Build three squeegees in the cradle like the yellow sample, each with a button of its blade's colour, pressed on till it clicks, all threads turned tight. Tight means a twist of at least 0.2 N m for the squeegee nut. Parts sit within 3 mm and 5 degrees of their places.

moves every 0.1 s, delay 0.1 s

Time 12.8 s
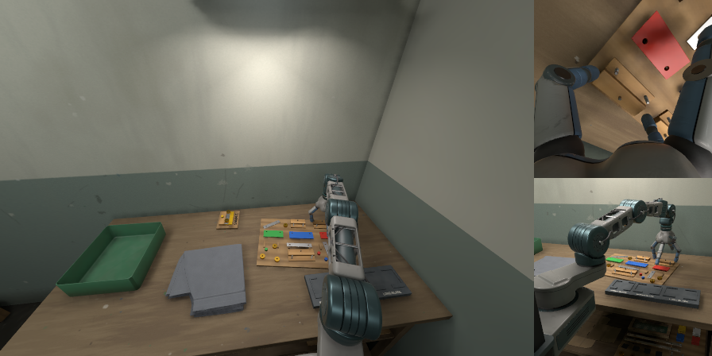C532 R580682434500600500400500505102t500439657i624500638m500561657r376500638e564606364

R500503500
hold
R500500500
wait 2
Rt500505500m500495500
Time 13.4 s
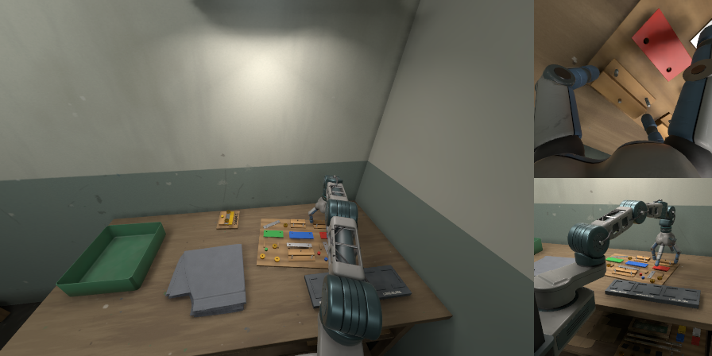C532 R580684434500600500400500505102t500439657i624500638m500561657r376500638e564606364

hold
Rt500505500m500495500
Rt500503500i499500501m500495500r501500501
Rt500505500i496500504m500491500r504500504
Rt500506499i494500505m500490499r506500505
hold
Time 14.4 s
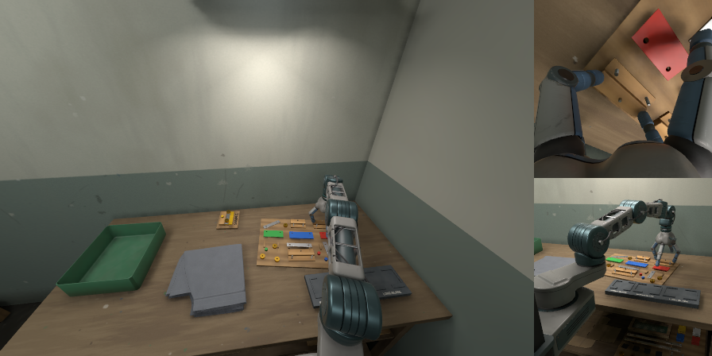C532 R580683434500600500400500505081t500449657i618500643m500550656r382500643e564606365

R501502500500500500500t500508499i494500504m500488498r506500504
R500496499t500509499i495500504m500486498r505500504
R500485499t500510498m500484497
R501473491i496500502m500483497r504500502
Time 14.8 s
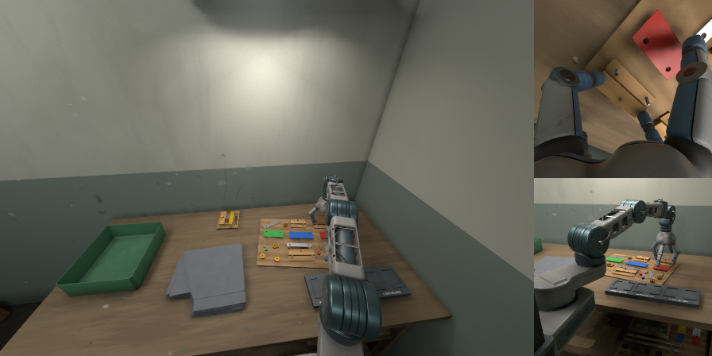C532 R580682433500600500400500505080t500450657i610500649m500550657r390500649e564604364

R502468477500499500500t500511498i499500501m500482496r501500501
R504472462500498500500t500512498i499500501m500480496r502500501
R504483451500497500500t500513497i497500502m500479495r503500502
R504493445499497500500t500514497i500500499m500478495r501500501
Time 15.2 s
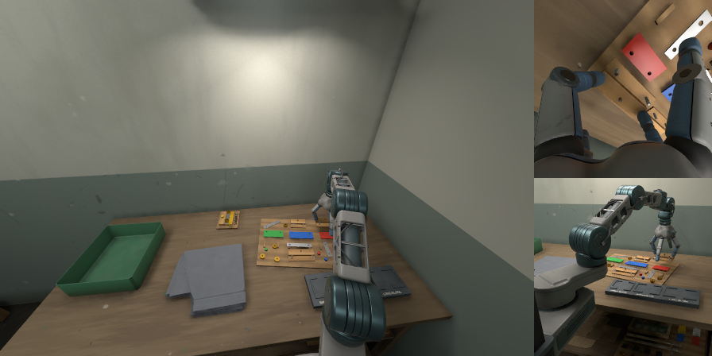C532 R581670422500600501400500503080t500450657i608500651m500550657r392500651e565581352

R504499443499497500500t500515497i502500499m500477494r502500501
R504500443499497501500i499500501m500476494
R504500443499497501500i495500503r500500499
R504500443498497500500i498500501r502500501
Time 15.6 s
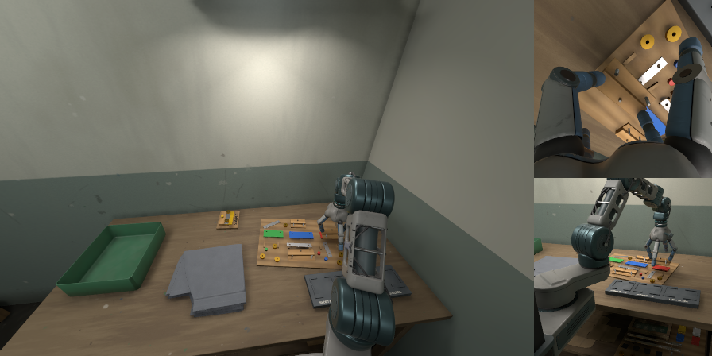C532 R583669399500600502400500498080t500450657i608500651m500550657r395500652e566566335

R505501444498497500500i501500499r504500502
R505501444499497500500i499500500r506500503
R504501444499497500500
R504502445i496500502r504500502
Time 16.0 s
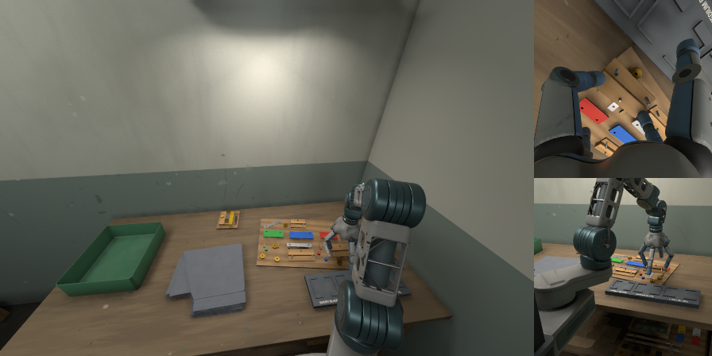C532 R584669378501600502400501494080t500450657i606500652m500550657r398500654e566560323

R504505448498498501500i495500502r503500502
R504508456499498501500
R502510468499499500500i495500502
R501508482
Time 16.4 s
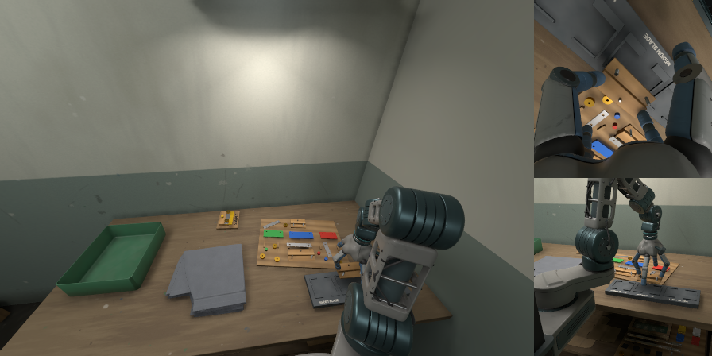C532 R586672357500600501400500491080t500450657i600500654m500550657r402500656e567556308

R500504493r499500499
hold
R500500500
Rr501500500
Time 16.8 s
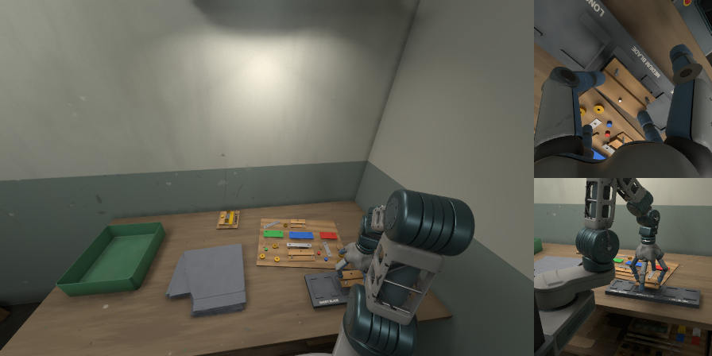C532 R586674352500600501400500491080t500450657i598500655m500550657r402500655e567555306

hold
R502501501500499500500
R502504501500498500500
R502506501
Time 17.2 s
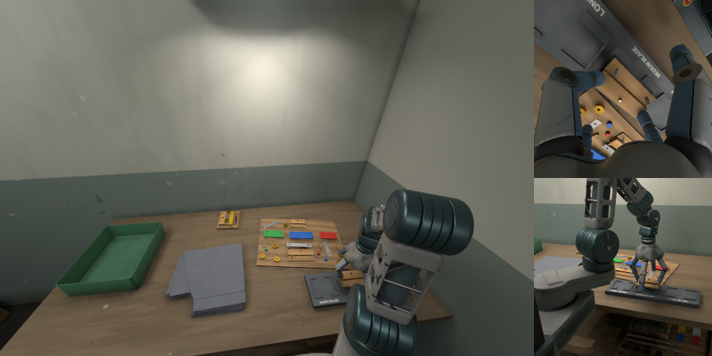C532 R587674352500600501401500490080t500450657i598500655m500550657r403500656e568556307

R500506500
R500506500
R500507500
R500507500
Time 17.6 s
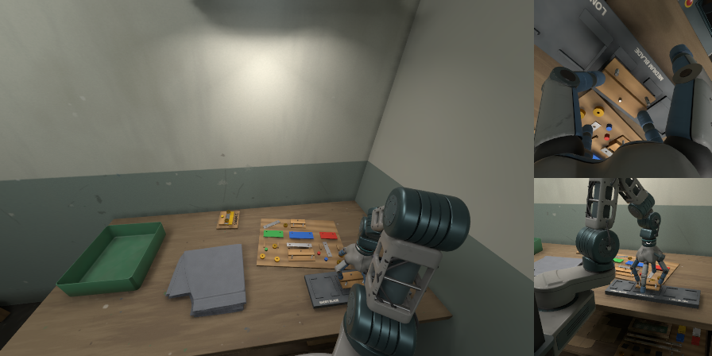C532 R587677352500600501401500489080t500450657i598500655m500550657r403500656e569556310

R500506500
R500504500
R500502500
hold
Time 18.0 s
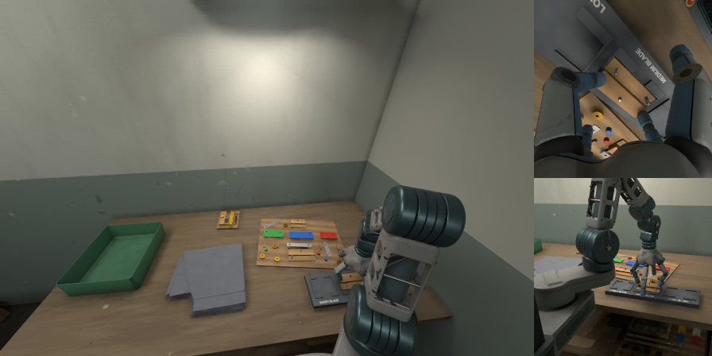C532 R586679352500600500401500488069t500459655i598500655m500547657r403500656e569557311

R504501500t500501500m500481495
hold
R505500500
hold
R501500500500500500500
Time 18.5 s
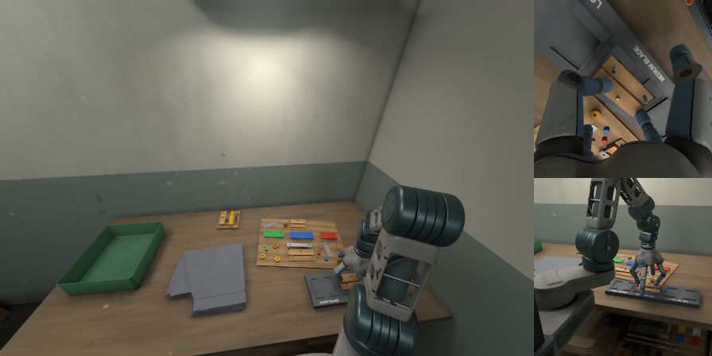C532 R586679352499600500401499488061t500465654i598500655m500545657r403500656e570557311

hold
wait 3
R503500500
R502499500t500495501i504500499m500489497r496500498
Rt500481504i512500493m500507501r485500492
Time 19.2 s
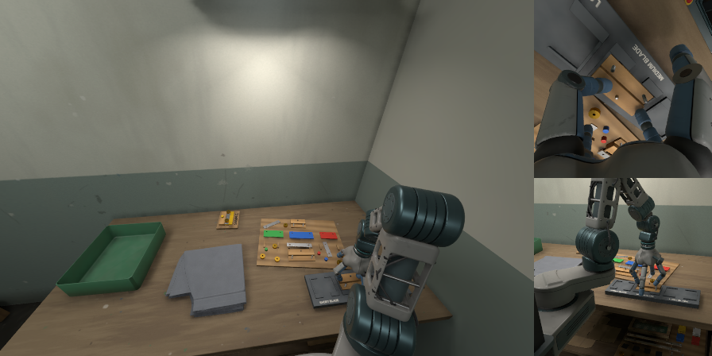C532 R585679352499600500401499488059t500465654i598500655m500543657r403500656e569557311

R502497501t500468503i519500488m500524501r481500488
R498489503t500468502i515500491m500529501r481500487
R491483507t500477499i513500491m500523500r485500488
R476485517500502500500t500492499i510500492m500511499r490500492
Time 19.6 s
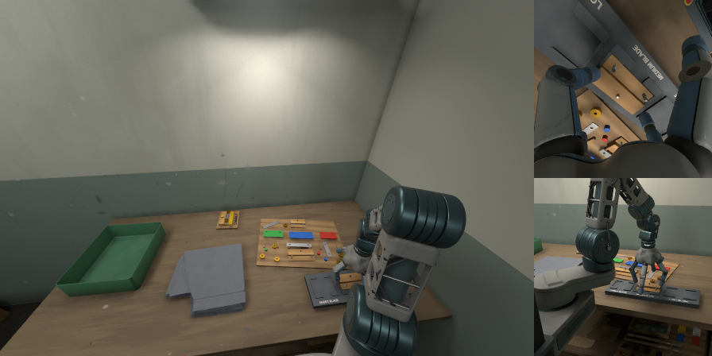C532 R585677352499600500401499489105t500436658i614500646m500560658r386500646e568556309

R463492527500503500500t500499500
R455497533499503500500m500501500r498500499
R453499534500504500500i502500498r499500500
R454500534500504500500
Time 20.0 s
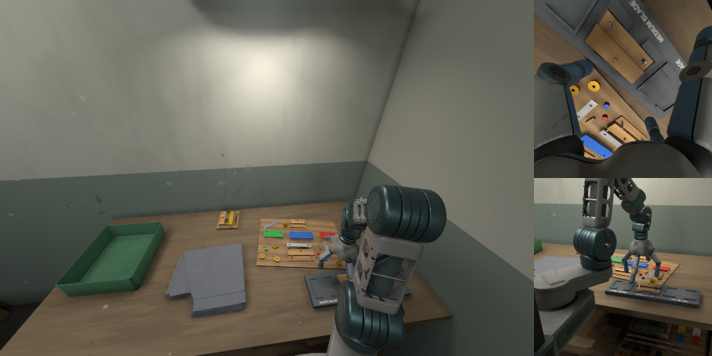C532 R571673362500600500400500492123t500428657i623500639m500571657r376500638e560556313

R454500533500504500500
R456502532500503500500
R459503530501503500500
R467506524501502500500
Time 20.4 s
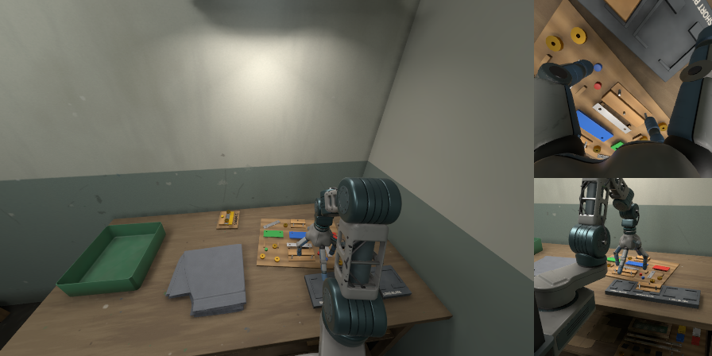C532 R550673378500600499400500498123t500429657i624500638m500571657r376500638e548559327

R477508517
R489505509
R497502503
R500500500
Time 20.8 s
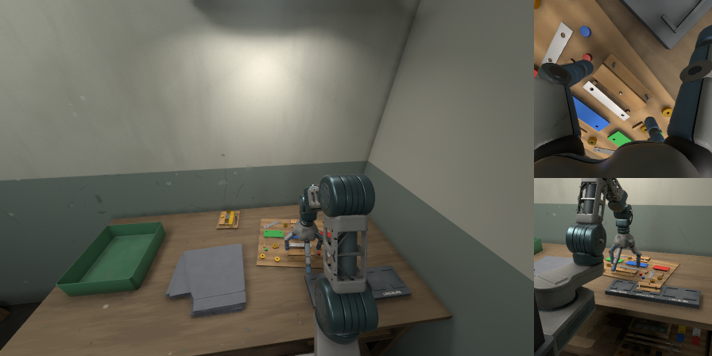C532 R542676385500600500400500500123t500429657i624500638m500571657r376500638e544561332

hold
hold
R500507500
R500514500
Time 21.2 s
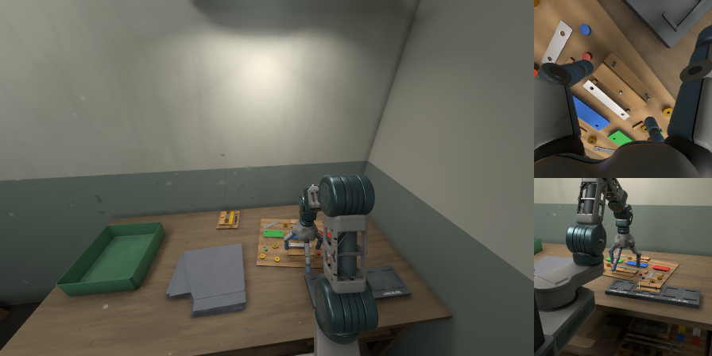C532 R542676385500600500400500500123t500429657i624500638m500571657r376500638e544561332

R500516500
R499513499
R499509500
R500507500
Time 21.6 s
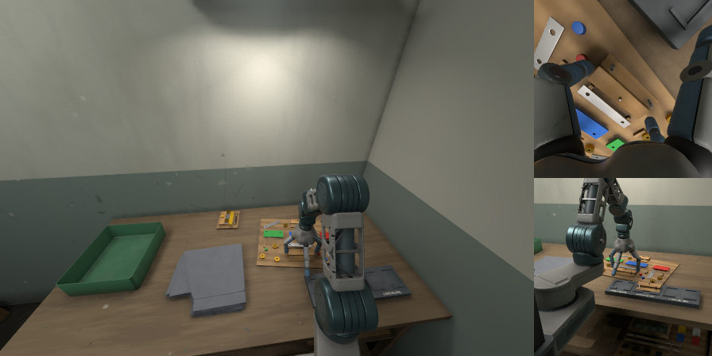C532 R541683384500600500400500500123t500429657i624500638m500571657r376500638e544564336

hold
hold
R500500499
hold
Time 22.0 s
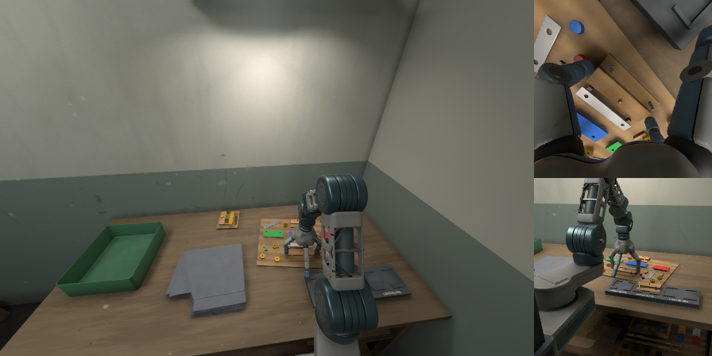C532 R541684384500600500400500500123t500429657i624500638m500571657r376500638e544564337

hold
R500500500t500505500m500495500
hold
Rt500505500m500495500
Rm500495500
Rt500505500i498500502m500491500r502500502
Rt500506500i497500503m500490500r504500503
Rt500507500i496500503m500490500r504500504
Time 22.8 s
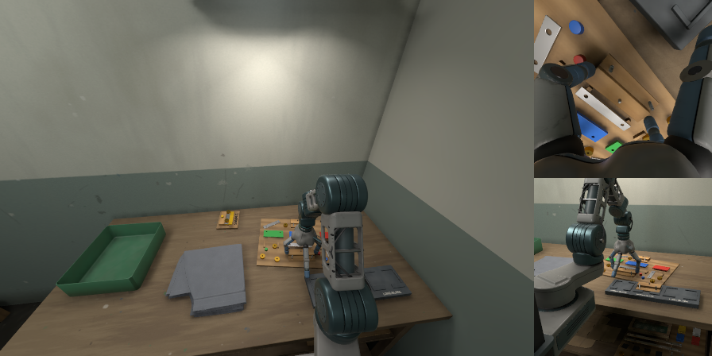C532 R541683385500600500400500500115t500433657i623500639m500567657r377500639e544564337

R501501500t500507500i497500503m500490500r504500503
Rt500508500i497500503m500488500r506500505
Rt500509500i494500505m500487500
R500502500t500510500i496500503m500487500r506500505
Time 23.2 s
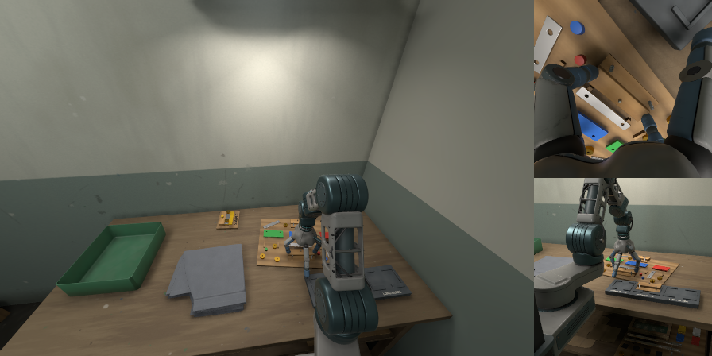C532 R542683385500600500400500500101t500439657i620500642m500560657r381500643e544564337

Rt500509499m500486499r505500504
R501496500t500510499i498500501m500485499r503500502
R501486500t500510499i495500503m500483498r500500499
R507476498t500511499i493500505m500481498r500500499
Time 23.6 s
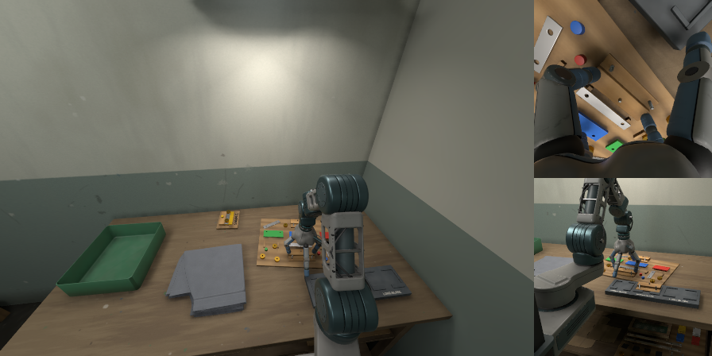C532 R542682384500600500400500500098t500442657i615500646m500559657r388500648e544563335

R518469493t500512499i493500505m500480498r504500503
R531473489500499500500t500513498i493500505m500479497r507500505
R541482485499498500500t500514499i495500503m500477497r507500505
R546492483499498500500t500515498m500476496
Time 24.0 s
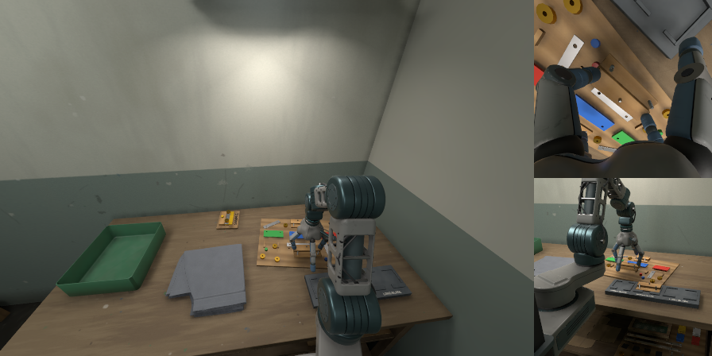C532 R551671381500600501400500499098t500442657i607500652m500559657r391500650e551559325

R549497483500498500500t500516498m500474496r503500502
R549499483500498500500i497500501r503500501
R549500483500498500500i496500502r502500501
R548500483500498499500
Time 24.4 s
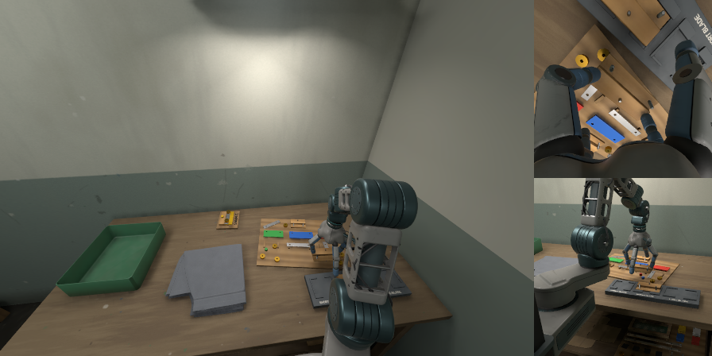C532 R571669374500600500400500495098t500442657i603500653m500559657r396500653e561558319

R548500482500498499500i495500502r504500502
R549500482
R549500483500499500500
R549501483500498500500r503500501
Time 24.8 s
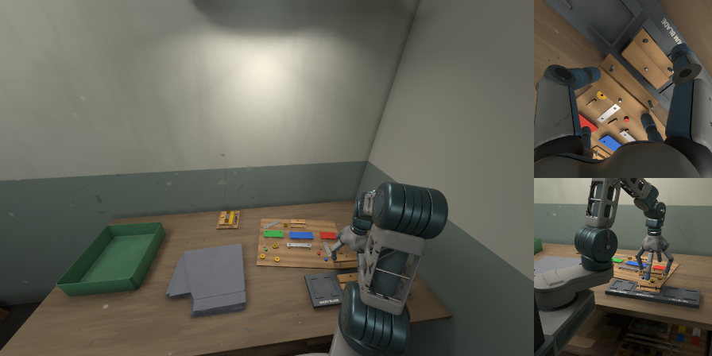C532 R590669367500600501400500493098t500442657i598500655m500559657r399500654e569558315

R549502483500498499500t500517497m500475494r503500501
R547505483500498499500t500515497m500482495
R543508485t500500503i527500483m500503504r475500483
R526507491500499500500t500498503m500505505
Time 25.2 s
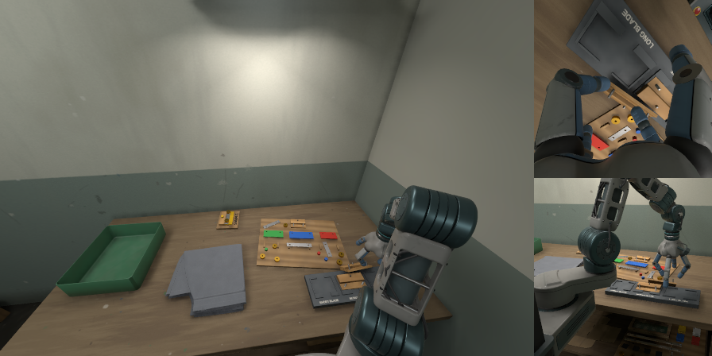C532 R613671359500600500401500490042t500466654i598500655m500527652r402500655e582560313

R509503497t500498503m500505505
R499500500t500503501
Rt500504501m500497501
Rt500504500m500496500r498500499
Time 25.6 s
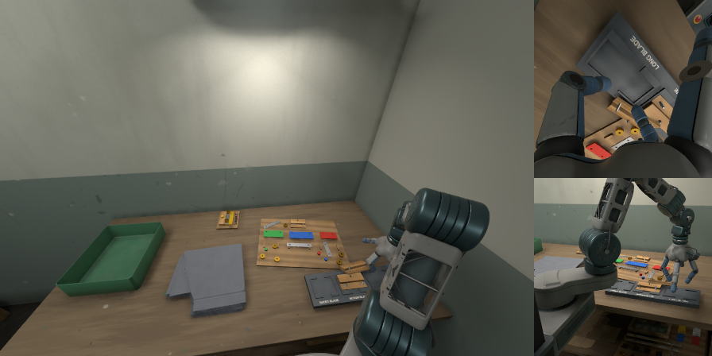C532 R617672357500600500401500489050t500464657i623500639m500533657r377500639e584560312

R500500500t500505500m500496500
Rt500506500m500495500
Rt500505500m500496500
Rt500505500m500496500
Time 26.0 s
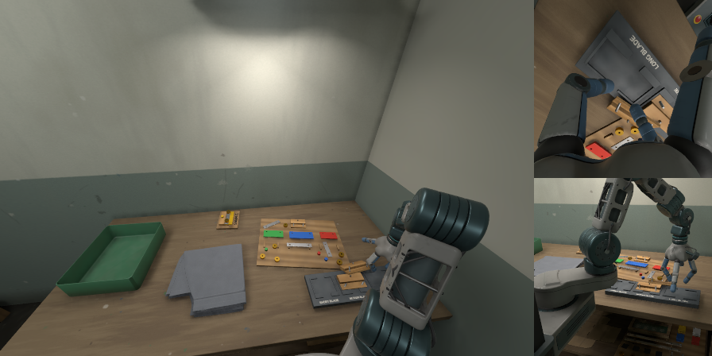C532 R617672357500600500401500489039t500470658i624500639m500528657r376500638e584560313

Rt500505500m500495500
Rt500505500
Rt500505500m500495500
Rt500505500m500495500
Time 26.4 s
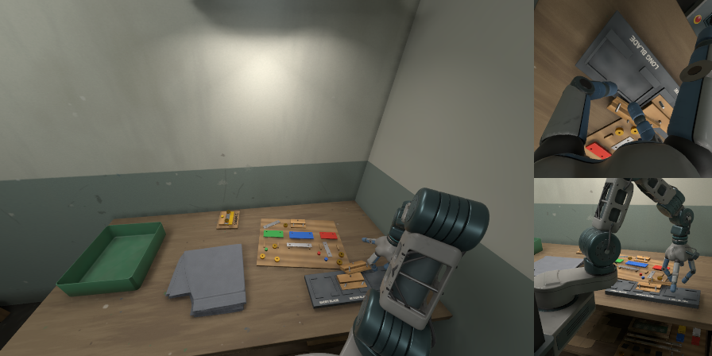C532 R617672357500600500401500489029t500475658i624500639m500524657r376500638e584560312

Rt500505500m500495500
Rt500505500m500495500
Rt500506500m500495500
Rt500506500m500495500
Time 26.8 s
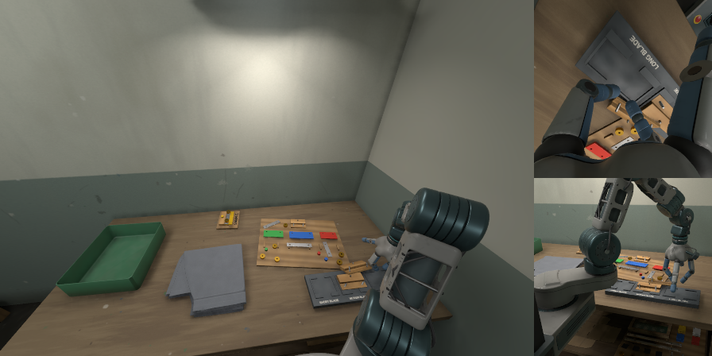C532 R617672357500600500401500489016t500482658i624500639m500517657r376500638e584560312

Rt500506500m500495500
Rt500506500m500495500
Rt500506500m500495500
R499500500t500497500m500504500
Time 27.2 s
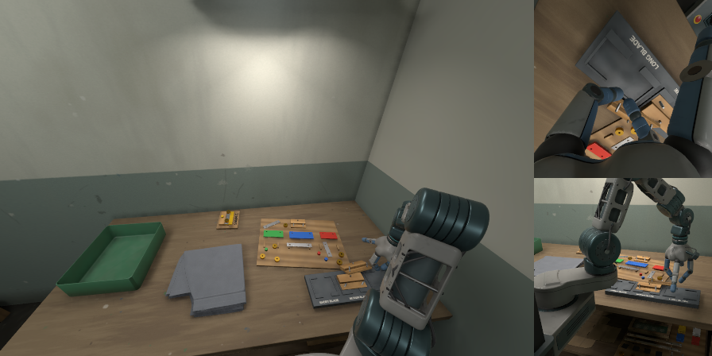C532 R617672357500600500401500489003t500490658i624500639m500512657r376500638e584560312

R494499503499498501500t500481500m500518500
R488497507497497502500t500469500m500530500
R480498512496495502500t500462500m500537500
R473499516495493503500t500463500m500539500
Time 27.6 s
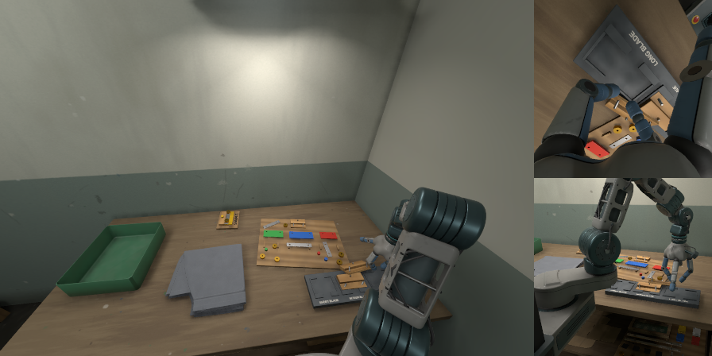C532 R613672359499600498401498486044t500468658i624500639m500531658r376500638e582561315

R470500518495492504500t500467499m500535499
R470500517495493504500m500523499
R475500514495494503500
R481500511496495503500
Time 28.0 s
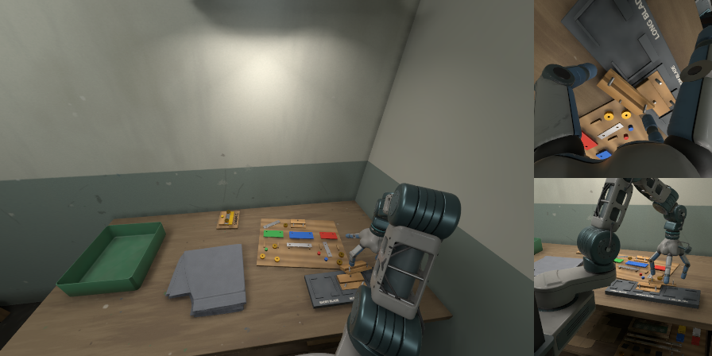C532 R601671366494599490403492476119t500431658i624500638m500568658r376500638e578563322

R489500506
hold
R500500500
hold
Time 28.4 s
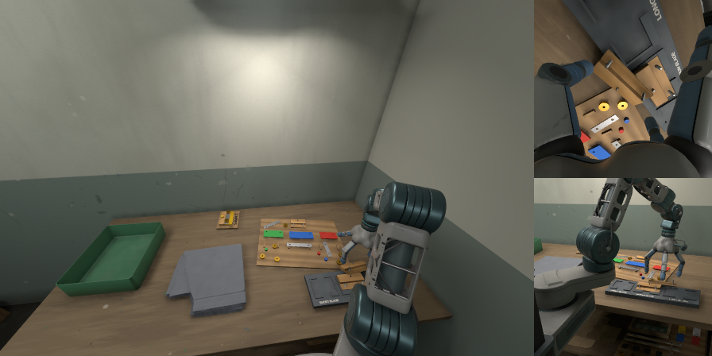C532 R597671368493599487404489473122t500429657i624500638m500571657r376500638e577563324

hold
R500508500
R501517500
R501520500
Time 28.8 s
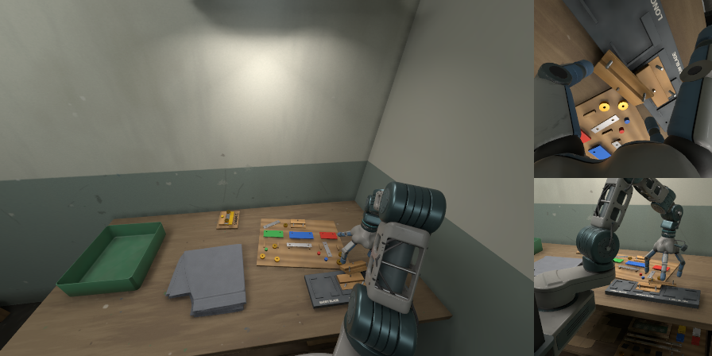C532 R597674368492599487404489473123t500429657i624500638m500571657r376500638e578565326

R501518500
R500514500
R500509500
R500504500
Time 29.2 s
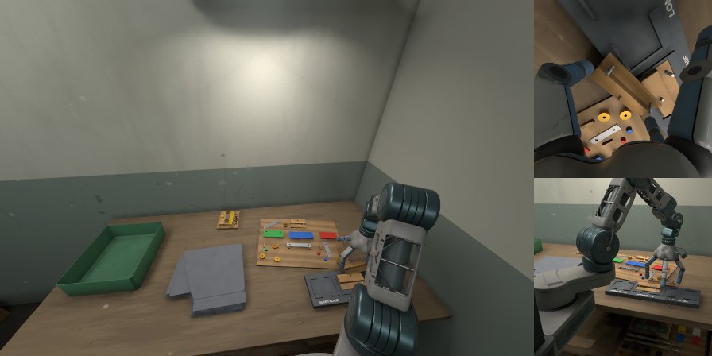C532 R598680368492599487404489473123t500429657i624500638m500571657r376500638e580567329

hold
R500500500
hold
hold
Rt500505500m500495500
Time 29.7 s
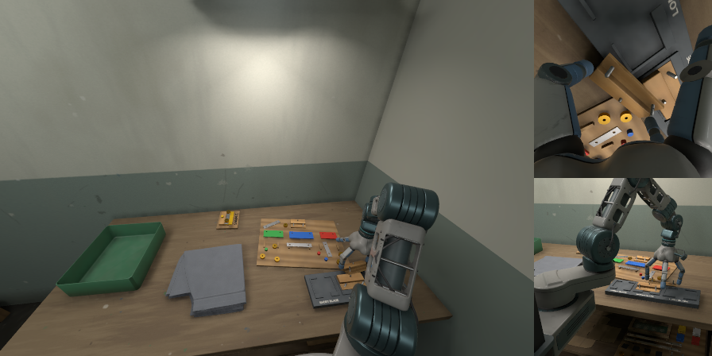C532 R598681368492599487404489473123t500429657i624500638m500571657r376500638e580567329

hold
Rt500505500m500494500
Rm500494500
Rt500505501i498500502m500491501r502500502
Rt500507500i497500503m500490500r504500503
Ri496500503m500490500r504500504
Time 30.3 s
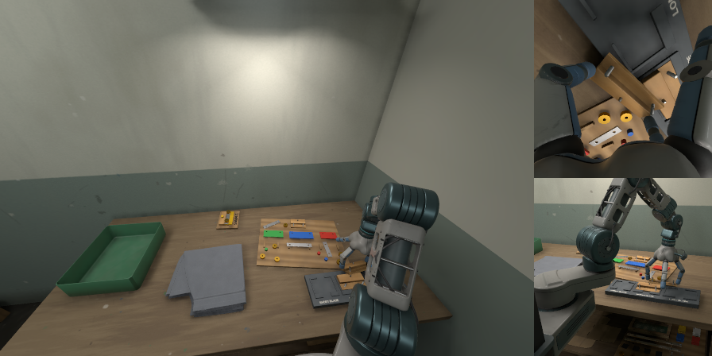C532 R598681368492599488404489473113t500434658i623500639m500566657r377500639e580567329

Rt500507500i497500503m500490500r504500503
Rt500508500i497500503m500489500r506500505
Rt500510500i494500505m500488500
Rt500509499i496500503m500487499r507500505
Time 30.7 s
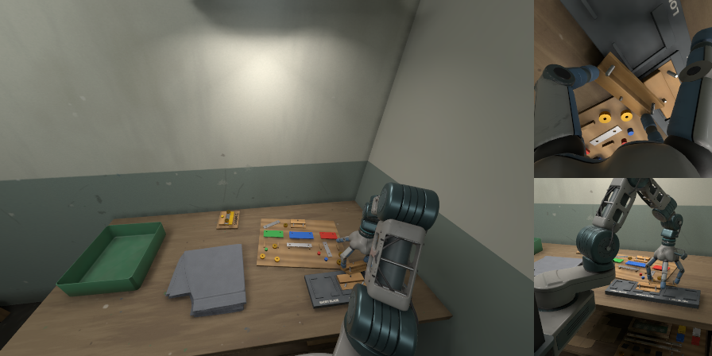C532 R598681369492599488404489473098t500441657i619500643m500559657r382500644e580567329

Rt500509499m500486499
R500499498t500510499i498500501m500484498r505500503
R500496498i496500503m500483498r506500504
R500493499t500511499i493500504m500481498r506500504
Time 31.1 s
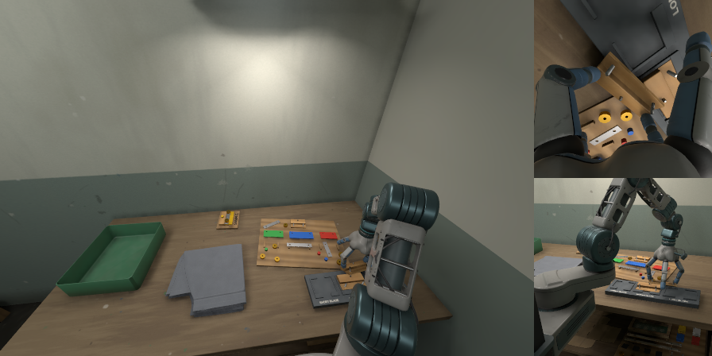C532 R598681368492599488404489473098t500442657i615500646m500559657r388500648e580567329

R500491500t500512499i493500505m500480498r506500504
R500487500t500513498i494500504m500479497r505500503
R500482500t500514498i493500504m500477496r504500502
R500478500
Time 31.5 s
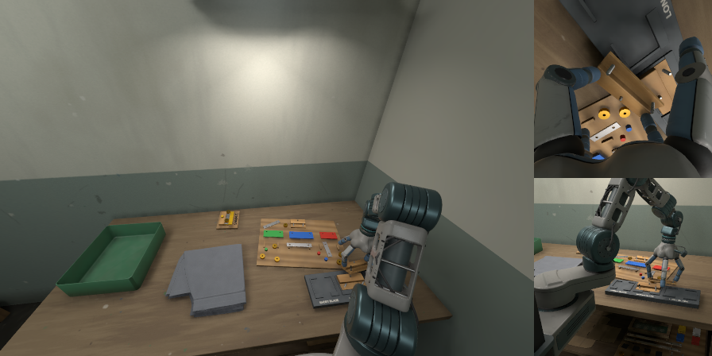C532 R598676368493599487404489473098t500442657i607500651m500559657r395500652e578565326

R500476500t500516498m500474496r504500502
R500481500i495500502r504500502
R500490500
Ri496500502r503500502
